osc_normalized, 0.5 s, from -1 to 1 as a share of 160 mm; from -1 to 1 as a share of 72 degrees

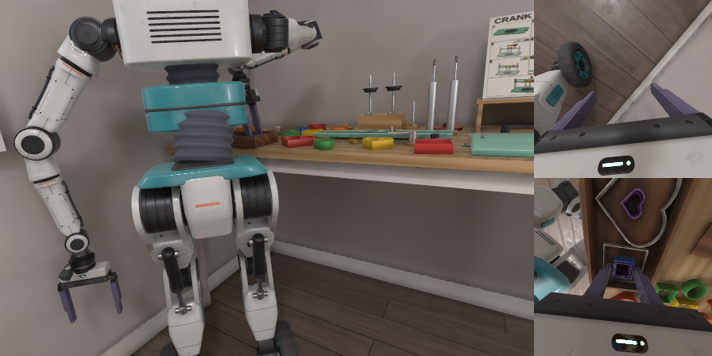R 244 -191 859, -16 -16 -97, 70 -72 0, 53. L 41 401 361, 0 0 -100, 0 100 0, 128. Base. Camera -868 -26 988, 95 -17 -26, -20 -98 -7

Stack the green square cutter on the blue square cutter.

[0.030, -0.110, 0.246, 0.000, 0.000, 0.000, -0.14, 0.000, 0.000, 0.000, 0.000, 0.000, 0.000, -1.00, 0.000, 0.000, 0.000]
